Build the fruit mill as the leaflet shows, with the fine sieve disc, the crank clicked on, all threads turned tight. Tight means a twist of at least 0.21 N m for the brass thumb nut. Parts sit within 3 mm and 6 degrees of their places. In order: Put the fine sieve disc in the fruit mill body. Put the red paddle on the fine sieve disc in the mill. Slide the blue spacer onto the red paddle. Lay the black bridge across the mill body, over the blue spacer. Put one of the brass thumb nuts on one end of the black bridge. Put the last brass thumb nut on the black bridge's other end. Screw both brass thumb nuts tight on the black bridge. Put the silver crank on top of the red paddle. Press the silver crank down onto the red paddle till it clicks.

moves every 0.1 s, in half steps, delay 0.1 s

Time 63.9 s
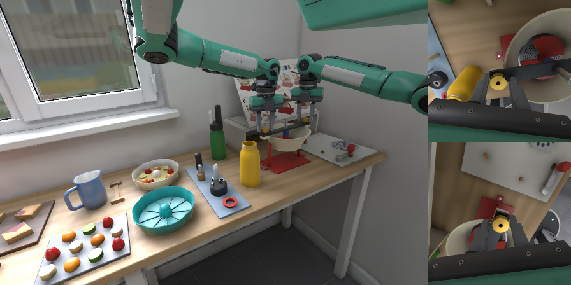C523 R590570454501600500593500463035e646531382 L543570432499600499595501531035e467488385

R499498496500378500500 L497498495500378500500
R498498498498378500500 L498498498500378500500
R500498500498378500500 L498500500502378500500
R500498498498376502500 L498500498502376500500
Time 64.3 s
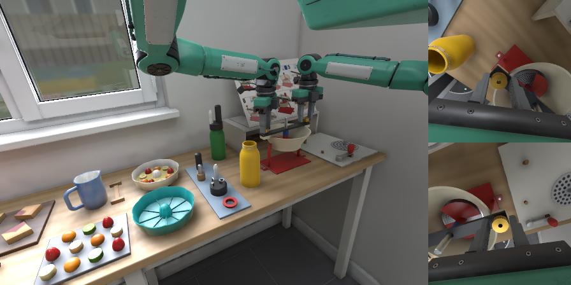C523 R589569454501600500587499550035e656522390 L543570431499600499536501593035e467495382

R501498496500378502500 L498498498502376500500e509540477
R499496496500378500500 L499498496500378500500
R498496498500376500500 L499498496500376500500
R498498498500378500500 L498498498502376500500
